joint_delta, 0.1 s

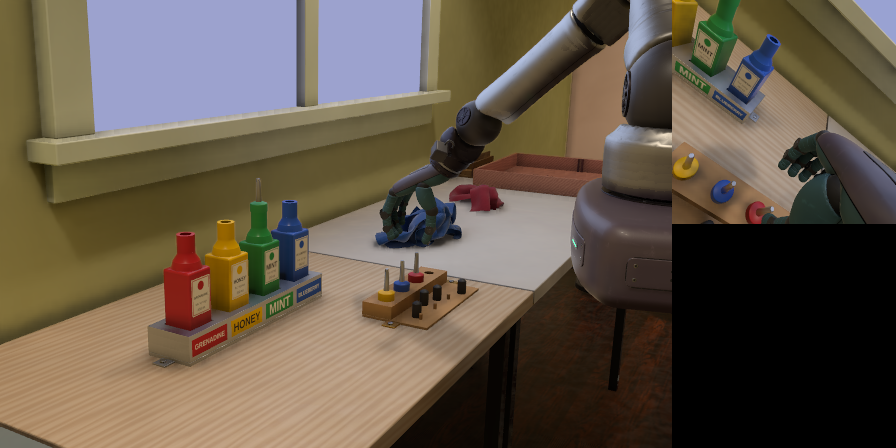R joints 89 65 43 89 -27 14 -36, 419 -444 117, 0 0 -100, 97 -25 0, 51, tips 15 14 124, 21 80 125, 4 79 125, -12 80 122, -27 82 109. Torso joints 770. Base. Camera 190 869 458, 26 -94 -24, -96 -27 1

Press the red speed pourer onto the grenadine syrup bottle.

R521535508483488507469499t500500500i500500500m500500500r500500500l500500500 B500500500
